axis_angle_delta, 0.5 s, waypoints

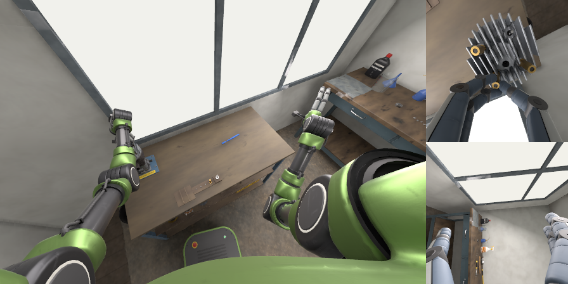R 548 -613 536, 77 -64 0, 0 0 100, 126, tips 0 -87 139, 12 86 140, -12 85 140. L 724 366 275, 1 -1 -100, 30 95 -1, 0, tips 0 11 145, 12 -9 146, -12 2 142. Base. Camera 108 -15 1028, 56 -12 -82, -22 -98 0

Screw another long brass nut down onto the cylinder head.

right position: -0.1 -0.1 0.0; rotation: 0.93 -0.36 -0.07 0.1; gripper: 12.6; thumb: 0.0 0.0 0.0; index: 0.0 0.1 -0.1; middle: 0.0 0.0 -0.1
left position: 0.1 -0.2 0.2; rotation: -0.01 0.06 -1.00 46.1; thumb: 0.0 -1.1 -0.5; index: 0.0 0.9 -0.4; middle: 0.0 -0.2 0.1
base: 0.0 0.0 0.0
